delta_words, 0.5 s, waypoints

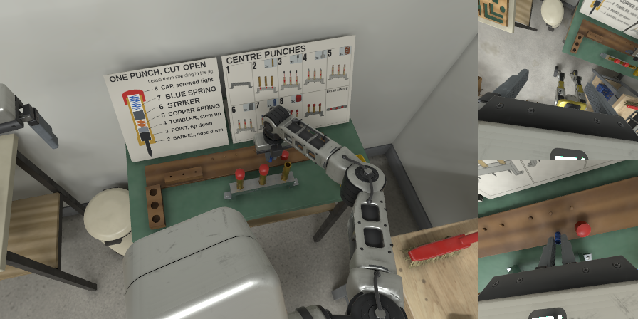R 100 977 522, 0 100 0, 98 0 21, 12. L -367 484 270, 0 100 0, 95 0 31, 110. Base. Camera 1024, 0 89 46, 100 0 0

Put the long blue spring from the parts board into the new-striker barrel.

R right 17 up 143 near 35 tipaway 7 ccw 6 tipleft 3 close 4 L right 0 B500500500
